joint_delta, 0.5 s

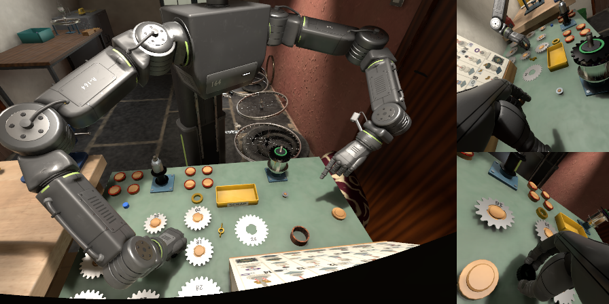R joints 52 71 -89 85 118 -69 -123, 343 -373 818, 0 0 -100, -50 86 0, 21, tips 13 21 104, 20 55 106, 5 56 105, -8 34 49, -18 34 44. L joints 82 44 -105 89 124 -55 -63, 469 130 930, -15 2 -99, 8 100 1, 60, tips 13 11 103, 13 -87 104, 5 -36 62, -9 -34 55, -18 -33 50. Torso joints 790. Base. Camera 637 -395 1404, -60 44 -66, 59 80 0

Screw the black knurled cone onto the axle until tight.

R528513514655447517647485t501510498i499493498m500496498r499502498l500500500 L500500500500500500500500t500500500i500497499m500500500r500500499l501500499 B500500500
